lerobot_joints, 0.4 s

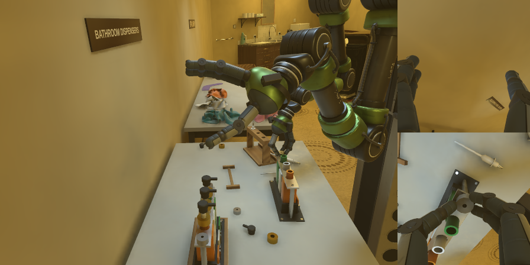R joints -45 -32 129 -10 -58 -165, 265 -56 152, 0 0 -100, -84 -54 0, 18, tips 0 -19 143, 12 16 145, -12 17 145. L joints 35 3 141 -11 -87 -46, 511 495 521, 96 28 -8, -25 64 -73, 126, tips 0 75 145, 12 -74 147, -12 -74 147. Torso joints 788. Base. Camera 467 962 653, 11 -92 -37, -99 -9 -7
{"right_j1.pos": -45.4, "right_j2.pos": -32.2, "right_j3.pos": 128.9, "right_j4.pos": -9.5, "right_j5.pos": -57.5, "right_j6.pos": -165.2, "right_grip.pos": 15, "right_thumb_x.pos": 0.0, "right_thumb_y.pos": -18.8, "right_thumb_z.pos": 143.1, "right_index_x.pos": 11.5, "right_index_y.pos": 16.3, "right_index_z.pos": 145.2, "right_middle_x.pos": -11.5, "right_middle_y.pos": 17.2, "right_middle_z.pos": 145.4, "left_j1.pos": 35.2, "left_j2.pos": 2.6, "left_j3.pos": 141.3, "left_j4.pos": -10.7, "left_j5.pos": -86.5, "left_j6.pos": -46.3, "left_grip.pos": 100, "left_thumb_x.pos": 0.0, "left_thumb_y.pos": 75.2, "left_thumb_z.pos": 145.4, "left_index_x.pos": 11.5, "left_index_y.pos": -74.1, "left_index_z.pos": 146.5, "left_middle_x.pos": -11.5, "left_middle_y.pos": -74.1, "left_middle_z.pos": 146.5, "t1.pos": 787.9, "forward.pos": 0.0, "left.pos": 0.0, "turn_left.pos": 0.0}

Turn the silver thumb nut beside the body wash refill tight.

{"right_j1.pos": -56.4, "right_j2.pos": -27.1, "right_j3.pos": 126.1, "right_j4.pos": -35.5, "right_j5.pos": -80.9, "right_j6.pos": -115.8, "right_grip.pos": 1, "right_thumb_x.pos": 0.0, "right_thumb_y.pos": 10.8, "right_thumb_z.pos": 126.7, "right_index_x.pos": 11.5, "right_index_y.pos": -8.4, "right_index_z.pos": 134.2, "right_middle_x.pos": -11.5, "right_middle_y.pos": -8.3, "right_middle_z.pos": 133.6, "left_j1.pos": 35.2, "left_j2.pos": 2.6, "left_j3.pos": 141.4, "left_j4.pos": -10.7, "left_j5.pos": -86.6, "left_j6.pos": -46.4, "left_grip.pos": 100, "left_thumb_x.pos": 0.0, "left_thumb_y.pos": 75.2, "left_thumb_z.pos": 145.4, "left_index_x.pos": 11.5, "left_index_y.pos": -74.1, "left_index_z.pos": 146.5, "left_middle_x.pos": -11.5, "left_middle_y.pos": -74.1, "left_middle_z.pos": 146.5, "t1.pos": 787.9, "forward.pos": 0.1, "left.pos": 0.1, "turn_left.pos": 0.0}
